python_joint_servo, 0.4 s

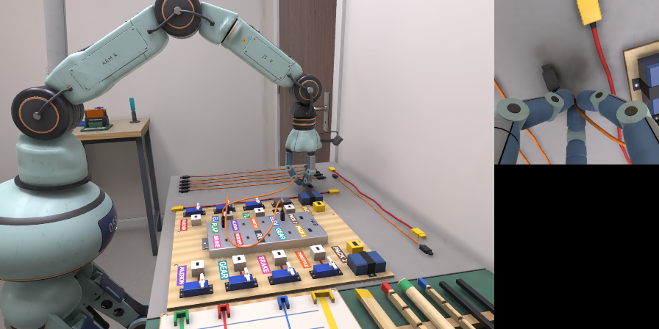R joints 1 44 76 0 52 136, 588 -15 34, 0 0 -100, -74 -67 0, 4, tips 0 -12 146, 8 4 147, -8 4 147. Torso joints 270. Base. Camera 302 -831 367, 15 94 -31, 98 -17 -4
arm.servo_j([0.025, 0.761, 1.323, 0.006, 0.912, 2.378])
arm.gripper.move(0.004)
arm.move_thumb(0.000, -0.012, 0.146)
arm.move_index(0.008, 0.004, 0.147)
arm.move_middle(-0.008, 0.004, 0.147)
torso.move(0.270)
base.move(0.000, 0.000, 0.000)

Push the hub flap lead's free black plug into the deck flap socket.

arm.servo_j([0.034, 0.767, 1.355, 0.007, 0.874, 2.369])
arm.move_thumb(0.000, -0.013, 0.147)
arm.move_index(0.007, 0.004, 0.146)
arm.move_middle(-0.007, 0.004, 0.146)
